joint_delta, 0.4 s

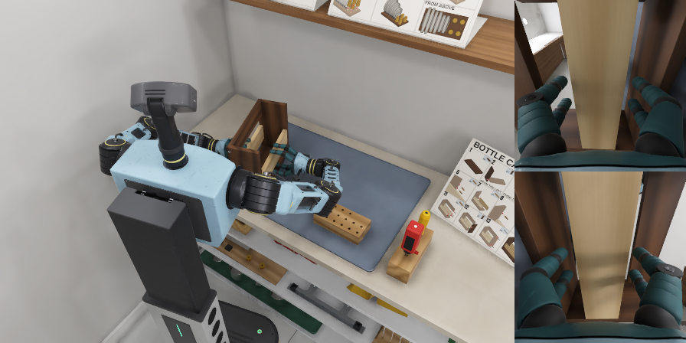R joints 45 31 -65 48 -22 77 63, 521 -91 97, 0 100 0, 0 0 100, 88, tips 19 -52 131, 19 52 131, -19 53 131, -19 -51 131. L joints 68 23 -124 48 35 74 41, 518 27 96, 0 -100 4, 0 -4 -100, 87, tips 18 51 130, 19 -52 131, -19 -52 131, -19 51 131. Torso joints 784. Base. Camera -637 -592 1291, 63 32 -71, 38 -92 -8

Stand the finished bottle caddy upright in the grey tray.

R501504501491501512498498t500501500i500499500m500499500r500500500 L499506499496497510502499t500500500i500501500m500501500r500500500 B500500500
